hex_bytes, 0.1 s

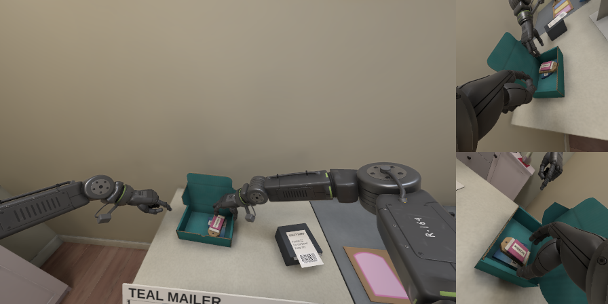R -8 539 359, -6 100 3, -95 -7 29, 58, tips 13 4 105, 20 74 106, 5 75 106, -8 34 55, -18 33 49. L -264 489 335, 6 100 3, -89 7 -45, 0, tips 27 -66 79, 24 -92 102, 5 -33 54, -8 -32 49, -18 -31 46. Base. Camera 1451, 0 55 83, 100 0 0

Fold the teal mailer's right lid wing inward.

7DD6F47B979F80D7F347480080080080080080080080080080080080080080080083B7558597E181D8DBFFF800800800800800800800800800800800800800800800800800800
